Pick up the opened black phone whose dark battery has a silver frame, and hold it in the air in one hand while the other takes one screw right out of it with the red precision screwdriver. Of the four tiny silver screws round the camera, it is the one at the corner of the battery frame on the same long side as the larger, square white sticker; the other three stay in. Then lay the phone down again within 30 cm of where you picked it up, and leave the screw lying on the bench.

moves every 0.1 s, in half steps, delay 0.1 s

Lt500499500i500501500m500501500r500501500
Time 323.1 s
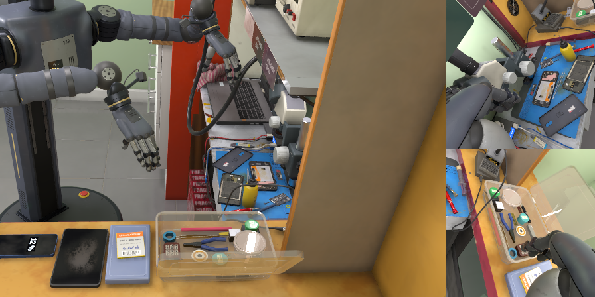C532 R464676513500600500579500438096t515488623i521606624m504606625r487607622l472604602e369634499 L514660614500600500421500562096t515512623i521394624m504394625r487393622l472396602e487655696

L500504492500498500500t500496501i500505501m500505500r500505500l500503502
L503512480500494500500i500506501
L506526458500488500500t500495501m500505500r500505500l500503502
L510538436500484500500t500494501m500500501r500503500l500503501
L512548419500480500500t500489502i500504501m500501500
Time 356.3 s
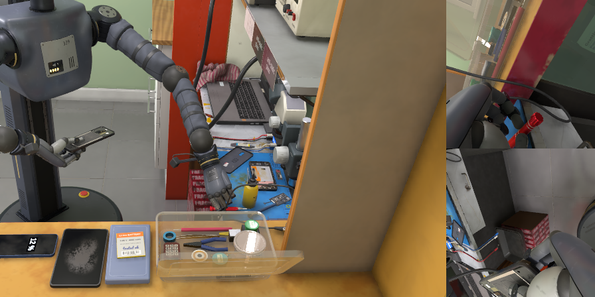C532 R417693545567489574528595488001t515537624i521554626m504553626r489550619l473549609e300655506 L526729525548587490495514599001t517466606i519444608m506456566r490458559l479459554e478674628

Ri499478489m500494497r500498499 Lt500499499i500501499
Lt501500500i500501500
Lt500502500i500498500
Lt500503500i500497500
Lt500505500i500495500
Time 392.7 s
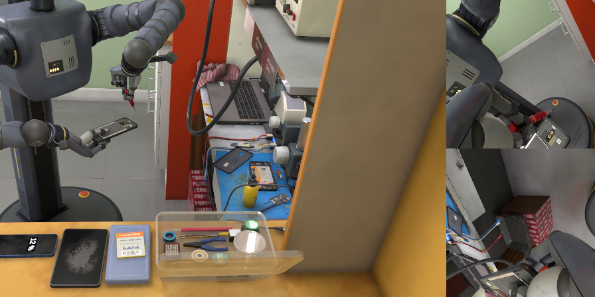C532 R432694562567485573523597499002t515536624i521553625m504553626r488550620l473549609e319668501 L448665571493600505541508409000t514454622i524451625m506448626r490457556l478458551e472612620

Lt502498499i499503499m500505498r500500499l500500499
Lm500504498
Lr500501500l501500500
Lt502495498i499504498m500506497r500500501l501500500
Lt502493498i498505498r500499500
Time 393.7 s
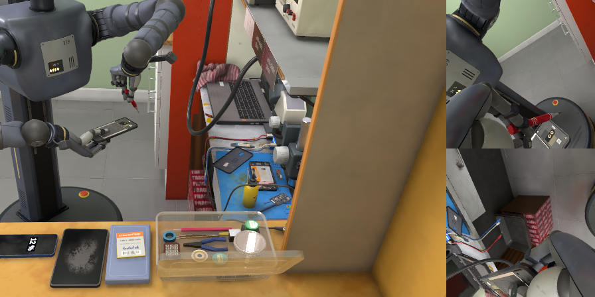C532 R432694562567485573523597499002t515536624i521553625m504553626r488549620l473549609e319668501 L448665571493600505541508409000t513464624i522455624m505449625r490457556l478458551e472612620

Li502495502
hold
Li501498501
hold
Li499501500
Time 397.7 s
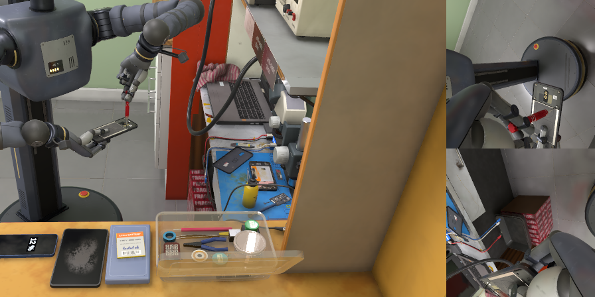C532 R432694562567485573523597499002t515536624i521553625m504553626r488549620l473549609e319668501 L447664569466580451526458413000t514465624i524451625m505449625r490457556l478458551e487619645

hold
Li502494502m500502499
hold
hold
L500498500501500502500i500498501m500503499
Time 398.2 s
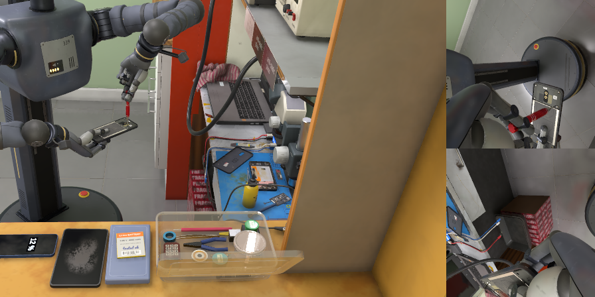C532 R432694562567485573523597499002t515536624i521553625m504553626r488549620l473549609e319668501 L447664569466580451526458413000t514465624i524450626m505450625r490457556l478458551e487619645

L500498500503502505500
L500498498505504505500m500503499
L500500498507504506500
L500500500506502508500e497498489
L500502500506502508500
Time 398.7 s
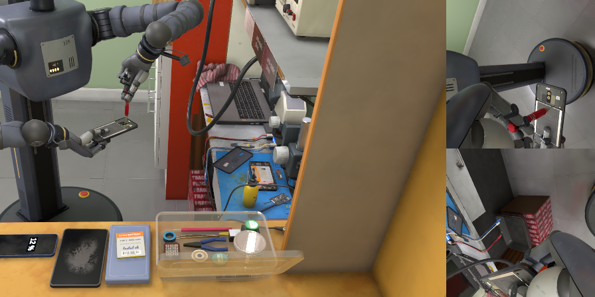C532 R432694562567485573523597499002t515536624i521553625m504553626r488549620l473549609e319668501 L447664569461581456526463411000t514465624i523451625m505449625r490457556l478458551e487620643

L500502500505502505500
L498502500503502503500
hold
L500500500
hold
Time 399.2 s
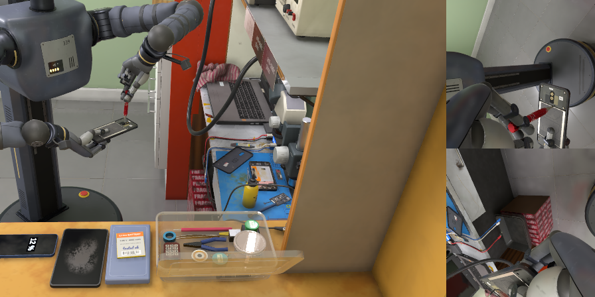C532 R432694562567485573523597499002t515536624i521553625m504553626r488549620l473549609e319668501 L447664569458581459526467409000t514465624i523451625m505449625r490457556l478458551e486620641

Li501499500
hold
Ri498478489m499496498r501495497 L500498500497498497500
L500498500495498495500i501497501
L500496502494496492500
Rt504529487m500498499r500496498 L497496503492496492500i500498501
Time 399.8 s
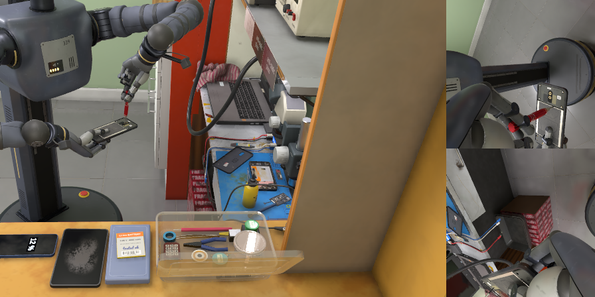C532 R432694562567485573523597499001t516536624i521553625m504552626r488549620l473549609e319668501 L447664569459580457526465410000t514465624i524452625m505449625r490457556l478458551e486620642

L498496501490496491500
L500496502492496492500i499500500m500503499
L500498502493496494500
L500498500495498497500m500502499
Li501498501
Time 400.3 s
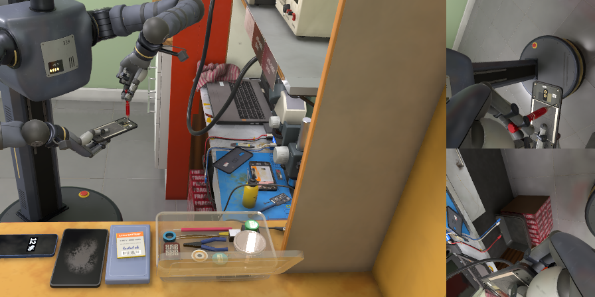C532 R432694562567485573523597499002t516536624i522553625m503553625r488549620l473549609e319668501 L447663569467580449527456414000t514465624i523452625m505449626r490457556l478458551e487618646

L500500500
Li501499500m500503498
hold
hold
Lm501501500
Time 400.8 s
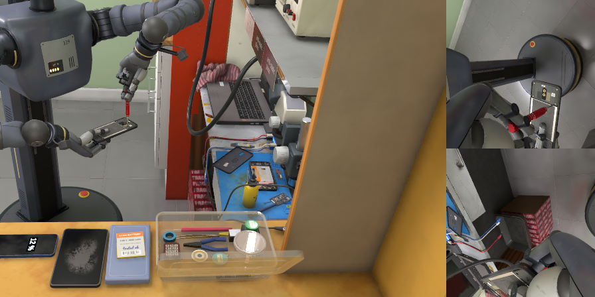C532 R432694562567485573523597499002t516536624i522553625m503553625r488549620l473549609e319668501 L447663569468579448527455415000t514465624i524452625m505449625r490457556l478458551e487618646

Li500499501
hold
Lm500503498
hold
Li500494502m500502499
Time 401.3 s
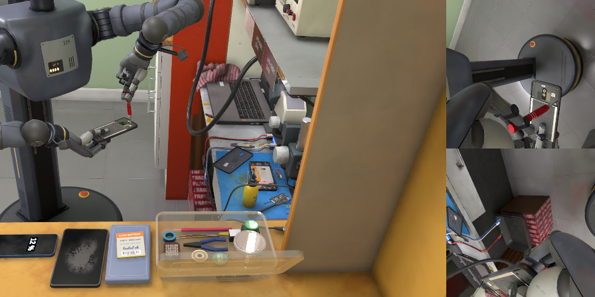C532 R432694562567485573523597499002t516536624i522553625m503553625r488549620l473549609e319668501 L447663569468579448527455415000t514465624i524451625m506448626r490457556l478458551e487618646

Li499493502
hold
Li499493502
Rt503529487m501498499r501495498
Li501494502
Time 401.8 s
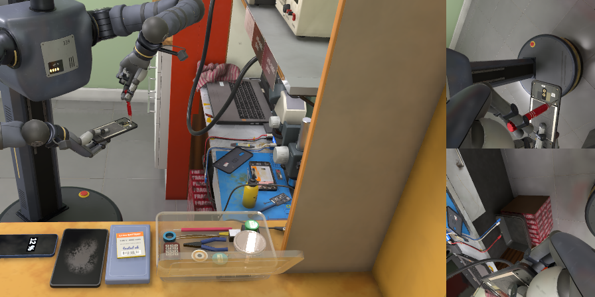C532 R432694562567485573523597499002t516536624i522553625m503553625r488549620l473549609e319668501 L447663569468579448527455415003t514465624i523448626m506445627r490457556l478458551e487618646

Li503494502
Li504494501
Li504495501
Li504495501
Li503494501
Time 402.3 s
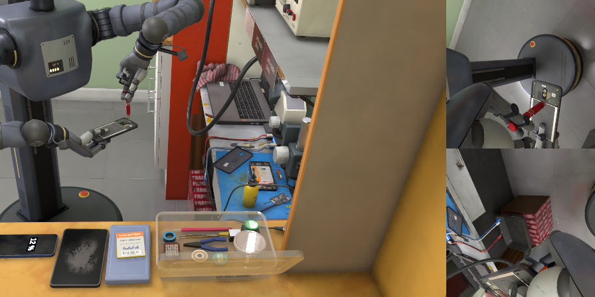C532 R432694562567485573523597499002t515536624i522553625m504553626r488549620l473549609e319668501 L447663569468579448527455415004t514465624i525447627m506446627r490457556l478458551e487618646

Li501494502m500503499
Li499493501m500502499
hold
Li498495501
Li496503499
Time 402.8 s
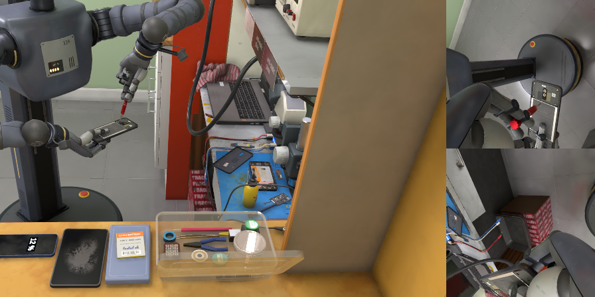C532 R432694562567485573523597499002t515536624i522553625m504553626r488549620l473549609e319668501 L447663569468579448527455415007t514465624i526440628m506447626r490457556l478458551e487618646

L500498502499498498500i495510497
L500496502495498497500i496511497
L500496502491498496500i498505498
L500496502489496493500i499497501
L502498500489496493500i501490503m500505498
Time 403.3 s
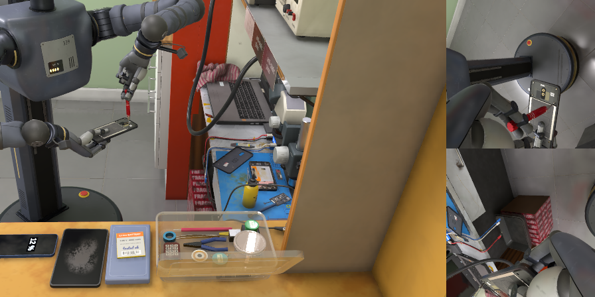C532 R432694562567485573523597499002t515536624i522553625m504553626r488549620l473549609e319668501 L447663569470578445527451417002t514465624i522450625m505445627r490457556l478458551e487618648

L502498500491496496500i501488504m500508497
L500500500495498497500m500510495e499492512
L500500500497498497500m500511495
L500500502498500500500m500511495
Lm500511495
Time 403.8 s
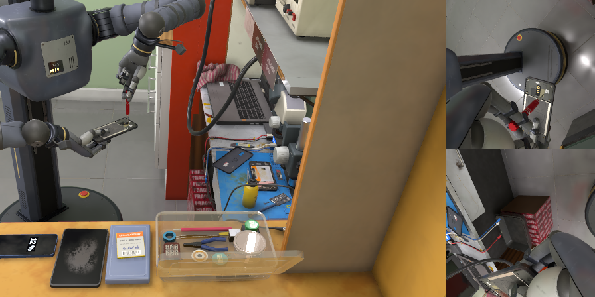C532 R432694562567485573523597499002t515536624i522553625m504553626r488549620l473549609e319668501 L448662569475575439527445421006t514465624i523443628m505446626r490457556l478458551e487616651

L500500500i501494501
Lm501508496
hold
Lm501506497
hold
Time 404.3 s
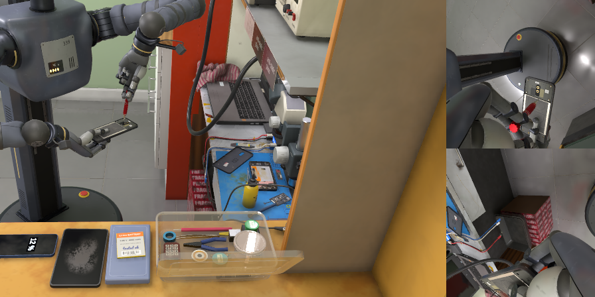C532 R432694562567485573523597499002t515536624i522553625m504553626r488549620l473549609e319668501 L448662569475575439527444421004t514465624i524442628m505449625r490457556l478458551e487616651

Li499494501
L500498502499498498500
L500498502495498495500
L500496502494496492500i500494501
L501496502492496492500
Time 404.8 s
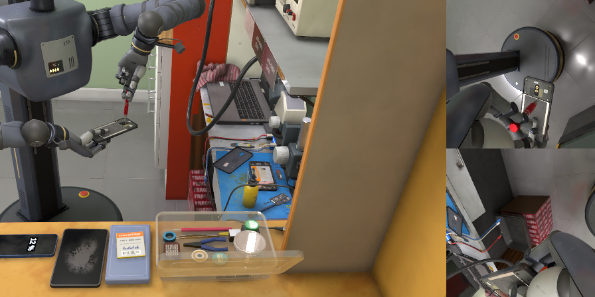C532 R432694562567485573523597499002t515536624i522553625m504553626r488549620l473549609e319668501 L448662569478574437526442423005t514465624i524442628m505449625r490457556l478458551e487616652

L501498502490494491500m500508496
L501500502490494489500
L500500502494496492500
L500500502495498495500m501506497
L500500500497498497500
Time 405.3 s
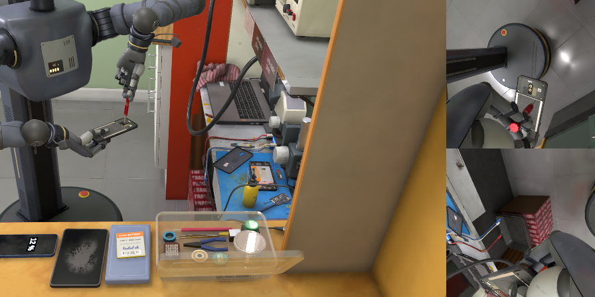C532 R432694562567485573523597499002t515536624i522553625m504553626r488549620l473549609e319668501 L448662569486571431525435429005t514465624i524440628m505450625r490457556l478458551e487614655

Li499497500m501505498
hold
hold
hold
Li499494501m500505497
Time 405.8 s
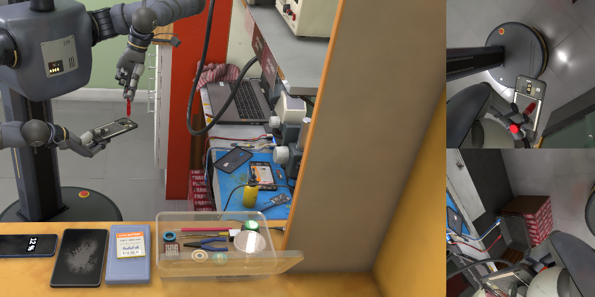C532 R432694562567485573523597499002t515536624i522553625m504553626r488549620l473549609e319668501 L448662569487570430524433429004t514465624i524442628m505449625r490457556l478458551e487614656

hold
hold
hold
Li500496500
hold
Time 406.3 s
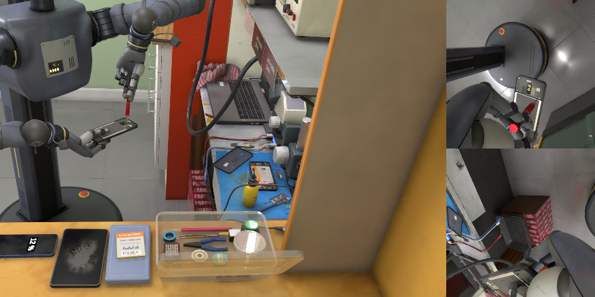C532 R432694562567485573523597499002t515536624i522553625m504553626r488549620l473549609e319668501 L448662569487570430524434429005t514465624i524441628m505449625r490457556l478458551e487614656

Lm501505498
L500500502498500500500
L500500502496500501500
L501500502i499494501
L501500502498500501500m500506497
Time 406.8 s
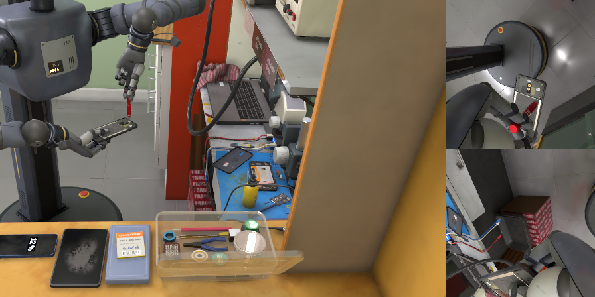C532 R432694562567485573523597499002t515536624i522553625m504553626r488549620l473549609e319668501 L448662569487569429525432431004t514465624i524443628m505449625r490457556l478458551e487615657

L500498500498500501500
hold
hold
L500500502
hold
hold
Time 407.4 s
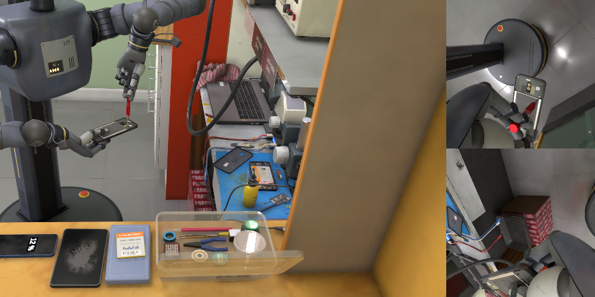C532 R432694562567485573523597499002t515536624i522553625m504553626r488549620l473549609e319668501 L448662569487568428525432431005t514465624i524442628m505449625r490457556l478458551e488615657

Ri498477488m500497499r501494497 L500502502
L500504502
L500506502
hold
L500506500
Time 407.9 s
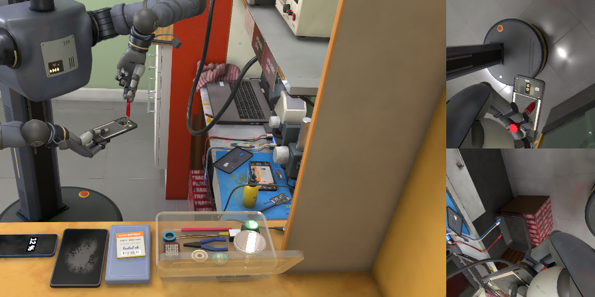C532 R432694562567485573523597499001t515536624i520553625m504552626r488548620l473549609e319668501 L448663569487568428525432431005t514465624i524442628m505449625r490457556l478458551e488616658

L500506500e500496502
hold
hold
hold
L500496500
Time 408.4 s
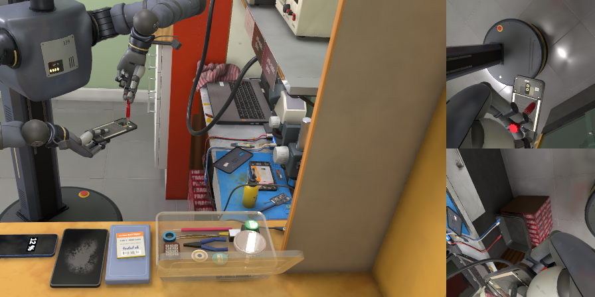C532 R432694562567485573523597499002t515536624i520553625m504552626r489548619l473549609e319668501 L448664569487568428525432431005t514465624i524442628m505449625r490457556l478458551e488615658

L500494500i500494501
L498494501
L498494501
Li499496500
Li499497500
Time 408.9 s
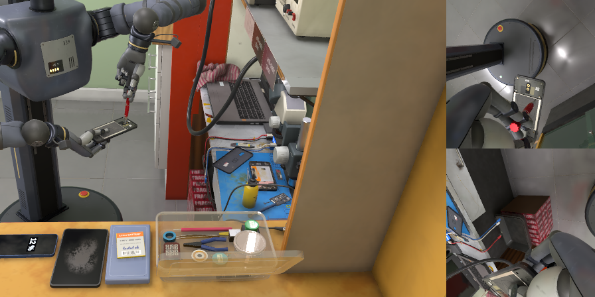C532 R432694562567485573523597499001t515536624i520553625m504552626r489548619l473549609e319668501 L448663569487568428525432431006t514465624i524440628m505449625r490457556l478458551e488615658

hold
Lm501505498
hold
Li500494501
Rr501497498
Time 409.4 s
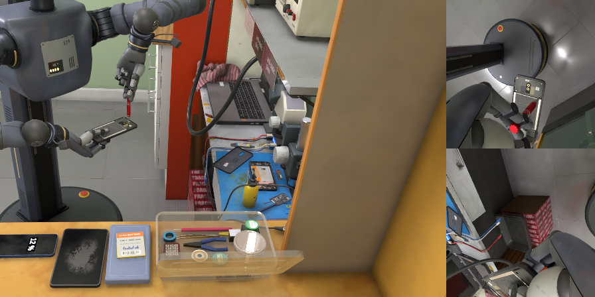C532 R432694562567485573523597499001t515536624i520553625m504552626r489548619l473549609e319668501 L448662569487568428525432431004t514465624i524443628m505449626r490457556l478458551e488615658

Lm500506497
hold
Rt503528487i499478488r500498499
hold
hold
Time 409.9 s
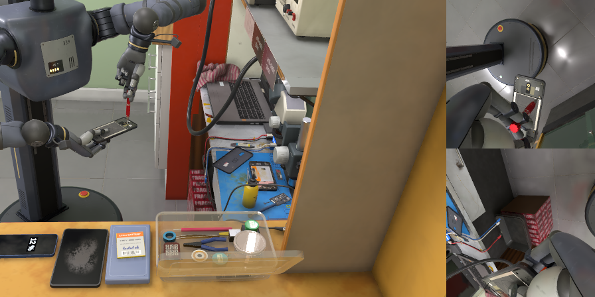C532 R432694562567485573523597499001t515536624i521553625m504552626r489549620l473549609e319668501 L448662569487568428525432431005t514465624i524441628m505449626r490457556l478458551e488615658

L498500501
L496500501
L494500499
L496500499
hold
